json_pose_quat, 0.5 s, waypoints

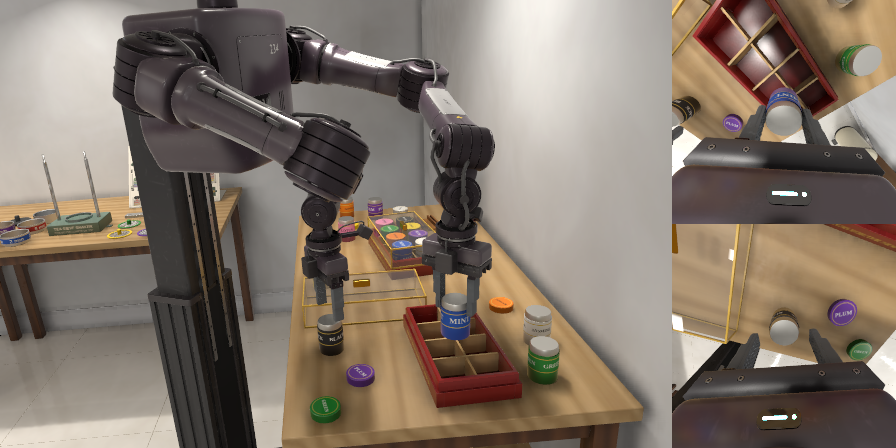R 224 2 100, 0 0 -100, 73 -68 0, 72. L 479 -12 145, 0 0 -100, 95 -31 0, 50. Base. Camera 629 -872 613, -37 87 -33, 93 37 -7
{"right": {"position": [0.224, 0.002, 0.100], "rotation": [0.002, 0.917, 0.399, 0.001], "gripper": 0.072}, "left": {"position": [0.479, -0.012, 0.145], "rotation": [0.000, 0.808, 0.589, -0.003], "gripper": 0.050}, "base": [0.000, 0.000, 0.000]}

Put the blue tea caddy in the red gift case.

{"right": {"position": [0.224, 0.001, 0.100], "rotation": [0.001, 0.917, 0.399, 0.002]}, "left": {"position": [0.484, -0.063, 0.149], "rotation": [0.002, 0.811, 0.585, 0.001], "gripper": 0.041}}
